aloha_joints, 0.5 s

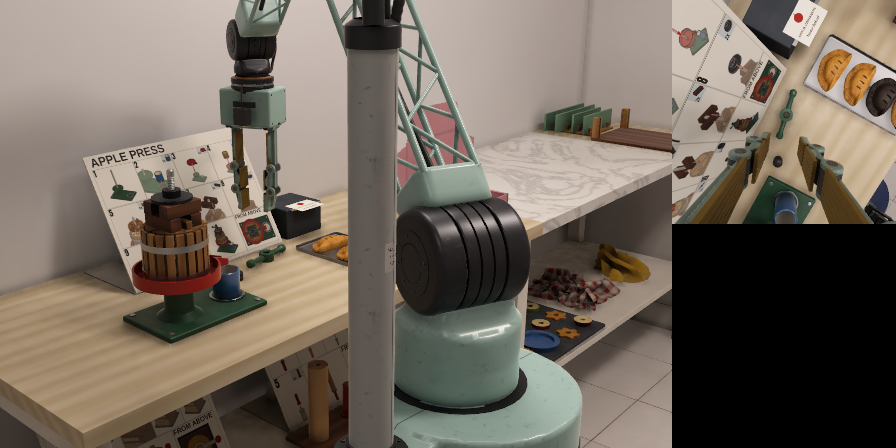R joints 19 38 94 1 49 46, 798 -254 156, -1 2 -100, -91 -42 0, 48. Torso joints 64. Base. Camera -640 832 683, 70 -64 -31, -68 -73 -1
[0.324, 0.663, 1.644, 0.016, 0.852, 0.798, 0.27, 0.064, 0.000, 0.000, 0.000]

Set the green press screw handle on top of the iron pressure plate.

[0.352, 0.770, 1.644, 0.004, 0.724, 0.944, 0.27, 0.064, 0.000, 0.000, 0.000]
